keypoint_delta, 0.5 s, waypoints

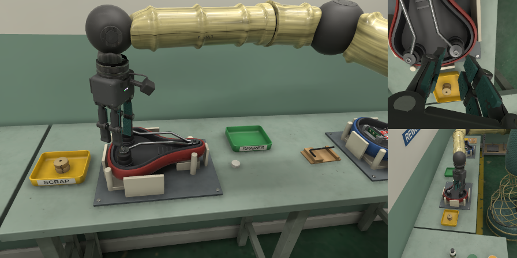R -162 359 507, -6 100 1, -31 -1 -95, 34. Camera 511, 3 56 83, 100 -5 0

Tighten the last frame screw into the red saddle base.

R500500497493500501505500498
